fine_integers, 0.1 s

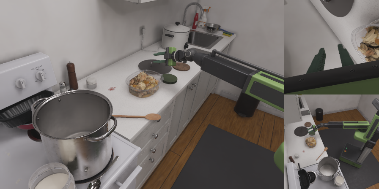R 880 503 1088, 72 58 -39, -52 7 -85, 35. Camera -253 837 1602, 80 -19 -57, -18 -98 6
88021,50300,108837,-15904,11802,-3264,3516

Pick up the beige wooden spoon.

80887,53474,108760,-15468,12259,-1571,3516
